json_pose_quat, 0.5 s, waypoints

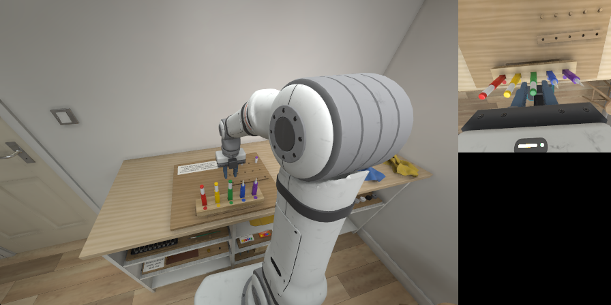R 454 35 202, 1 0 -100, 3 -100 0, 30. Base. Camera 6 133 679, 77 -16 -61, -20 -98 0
{"arm": {"position": [0.454, 0.035, 0.202], "rotation": [0.001, -1.000, -0.015, -0.004], "gripper": 0.030}, "base": [0.000, 0.000, 0.000]}

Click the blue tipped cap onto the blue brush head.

{"arm": {"position": [0.616, -0.031, 0.174], "rotation": [-0.001, -1.000, 0.026, -0.004]}}
